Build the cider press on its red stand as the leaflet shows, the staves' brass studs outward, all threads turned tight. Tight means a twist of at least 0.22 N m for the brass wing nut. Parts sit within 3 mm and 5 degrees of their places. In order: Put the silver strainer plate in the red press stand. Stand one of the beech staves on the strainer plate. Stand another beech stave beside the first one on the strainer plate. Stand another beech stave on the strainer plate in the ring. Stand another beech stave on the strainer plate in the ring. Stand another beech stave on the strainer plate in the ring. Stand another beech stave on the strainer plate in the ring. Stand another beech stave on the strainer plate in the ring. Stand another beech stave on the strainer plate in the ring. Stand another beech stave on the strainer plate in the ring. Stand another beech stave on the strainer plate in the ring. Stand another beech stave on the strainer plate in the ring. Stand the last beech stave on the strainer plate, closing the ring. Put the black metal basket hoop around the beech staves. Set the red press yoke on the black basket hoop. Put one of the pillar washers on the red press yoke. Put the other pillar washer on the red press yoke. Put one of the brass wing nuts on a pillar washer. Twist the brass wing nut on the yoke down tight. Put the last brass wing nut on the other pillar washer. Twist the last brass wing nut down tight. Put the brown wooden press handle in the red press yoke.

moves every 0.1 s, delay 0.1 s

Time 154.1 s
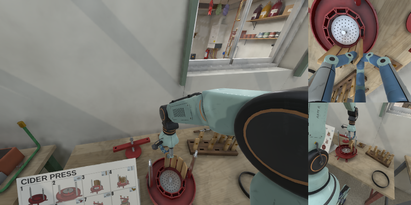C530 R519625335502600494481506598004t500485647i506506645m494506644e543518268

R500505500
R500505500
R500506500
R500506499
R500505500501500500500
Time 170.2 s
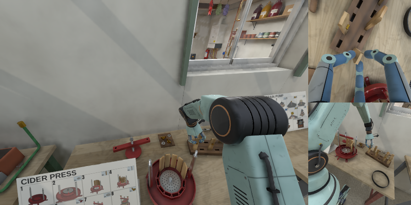C530 R571637367539592499498500400019t500482646i516510646m486508647e548534294

Rt500504500i496497500m505497499
Rt500499500i496497500m501499499
Ri496497500
Ri495497500
Ri495497500
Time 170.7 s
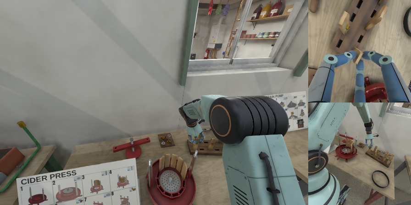C530 R571637367539592499498500400013t500482647i511507647m489507646e548534294

Ri495496499
Ri498498499
Rt500508496i492494494m507496496
Rt500514493i485491489m515491491
Rt500517491i482488486m518489488
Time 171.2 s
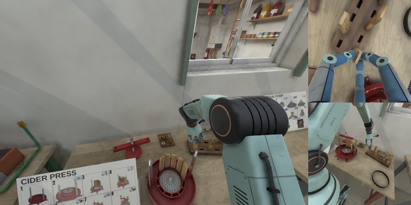C530 R571637367539592499498500400007t500483646i505505646m492506645e548534294

R500499500t500516493i483488487
R500492500t500515493
R500483500500501500500
R498476499501502500500
R493472497501505501500
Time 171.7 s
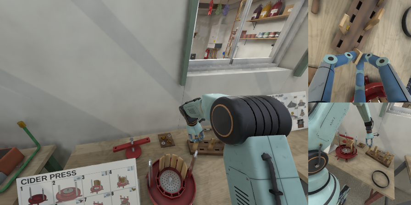C530 R571632367539592499497500400004t500484646i504505645m493505644e548532291

R479471492502513503500
R465472487503523505500
R453476483504533507500
R446482480504540508500
R443488478502540506500
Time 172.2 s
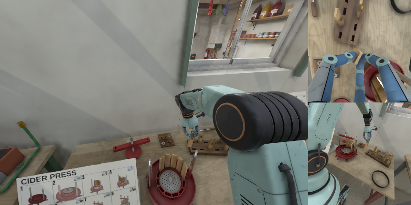C530 R554618360529595491458505409004t500484646i504505645m493505644e545527285

R442492476500538505500
R441494474499535504500
R443495473499532503500
R443496470498531502500
R445496468496531502500
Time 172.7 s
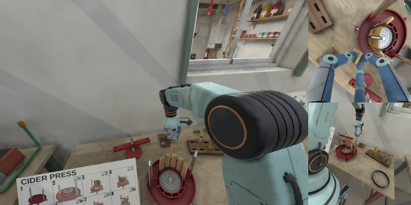C530 R523614347514597478411502454004t500484646i504505645m493505644e538526281

R450499465495532501500
R460503464494534500500
R478509465493534499500
R495514469492532499500
R506515477493524499500
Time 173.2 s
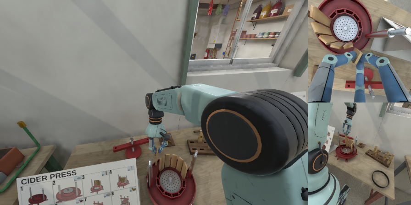C530 R503616328498594466401502512004t500484646i504505645m493505644e537523276

R509513486495516499500
R506507493498508499500
R503503498
hold
hold
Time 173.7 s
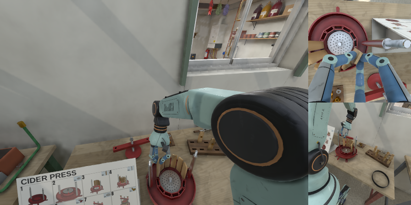C530 R505620322492592462405505532004t500484646i504505645m493505644e539522275

hold
R500502502499498501500t500515492i485488488
R500504503499497501500
R499505504499497501500
R499505502
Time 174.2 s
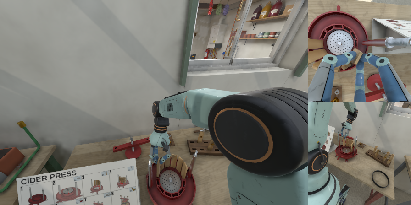C530 R505621323492591460404504528004t500484646i504505645m493505644e538523277

R500505500500499500500
R500505500
R500506500
R500506500
R500505500
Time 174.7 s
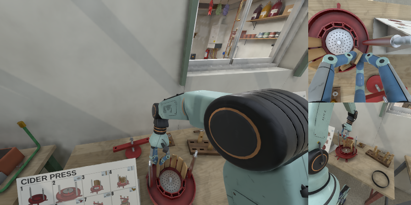C530 R505624323493591460404504527004t500484646i504505645m493505644e538524278

R500505500
R500506500
R500506500
R500506499
R501506499
